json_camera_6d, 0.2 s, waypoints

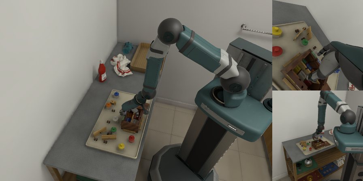R -40 146 1186, 4 63 78, -99 -5 9, 50, tips 15 2 124, 15 90 125, 6 44 74. Base. Camera 1047, 6 -71 -70
{"arm": {"position": [-0.040, 0.146, 1.186], "rotation": [-0.101, 0.775, -0.624, -0.994, -0.054, 0.095], "gripper": 0.050, "thumb": [0.015, 0.002, 0.124], "index": [0.015, 0.090, 0.125], "middle": [0.006, 0.044, 0.074]}, "base": [0.000, 0.000, 0.000]}

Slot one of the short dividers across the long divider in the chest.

{"arm": {"position": [-0.070, 0.158, 1.171], "rotation": [0.249, 0.823, -0.510, -0.960, 0.278, -0.020], "gripper": 0.034, "thumb": [0.016, 0.015, 0.107], "index": [0.016, 0.078, 0.108], "middle": [0.006, 0.044, 0.074]}, "base": [0.000, 0.000, 0.001]}
